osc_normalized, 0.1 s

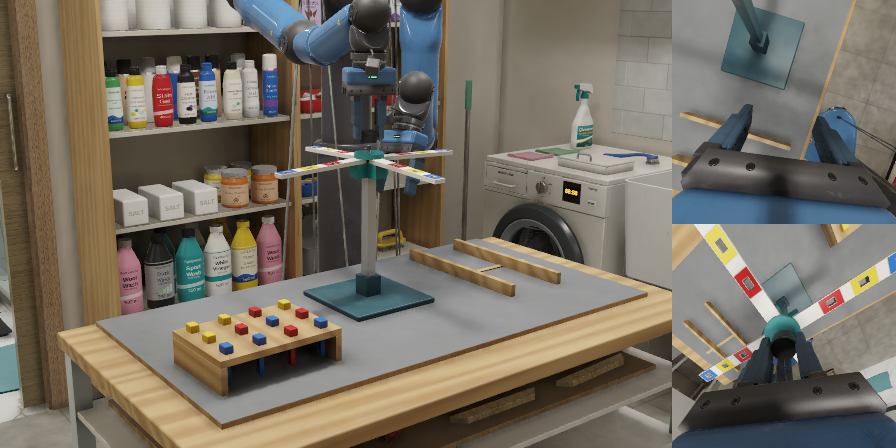R 616 169 346, 0 -1 -100, 39 -92 1, 33. L 422 196 197, 36 -16 -92, -60 -80 -9, 84. Base. Camera 2285 416 612, -95 -18 -26, -18 98 0

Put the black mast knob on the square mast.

[-0.001, -0.002, -0.001, 0.000, 0.000, 0.000, 0.55, 0.000, 0.000, 0.000, 0.000, 0.000, 0.000, -0.80, 0.000, 0.000, 0.000]
